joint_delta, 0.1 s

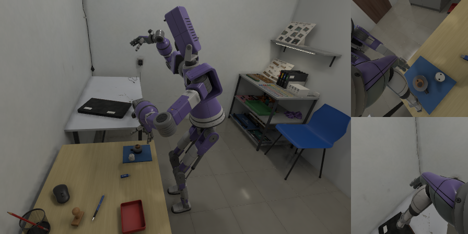R joints 21 73 53 133 51 -101 91, 391 -460 555, 74 8 -67, 31 -92 23, 96, tips 15 -12 123, 21 106 124, 4 106 125, -13 107 122. L joints 79 40 -83 114 71 -95 -123, 375 130 113, 42 -9 -90, 86 -27 42, 96, tips 15 12 123, 23 -106 124, 6 -106 125, -10 -40 66. Torso joints 472. Base. Camera 432 1118 847, -23 -84 -50, -97 21 10

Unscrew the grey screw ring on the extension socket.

L503499496499505486501500t500500500i499500500m500500500r500500500 B500500500
